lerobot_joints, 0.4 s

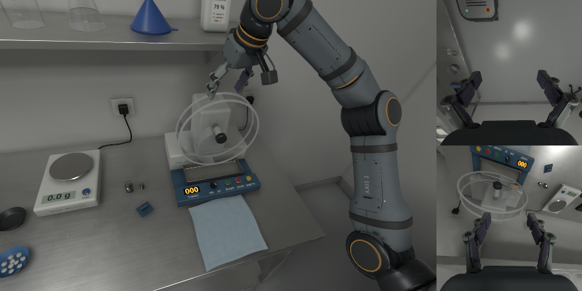R joints 12 136 63 111 -107 47, 318 -621 457, 8 -33 -94, 97 26 0, 75. L joints 4 146 110 145 -78 11, 402 336 252, 0 0 -100, 0 100 0, 106. Torso joints 656. Camera 519 -173 721, -31 -66 -68, -94 31 12
{"right_j1.pos": 11.9, "right_j2.pos": 136.0, "right_j3.pos": 62.7, "right_j4.pos": 111.1, "right_j5.pos": -107.4, "right_j6.pos": 46.6, "right_grip.pos": 70, "left_j1.pos": 3.9, "left_j2.pos": 146.1, "left_j3.pos": 109.8, "left_j4.pos": 145.2, "left_j5.pos": -77.5, "left_j6.pos": 11.2, "left_grip.pos": 100, "t1.pos": 656.0}

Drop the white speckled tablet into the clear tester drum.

{"done": true}
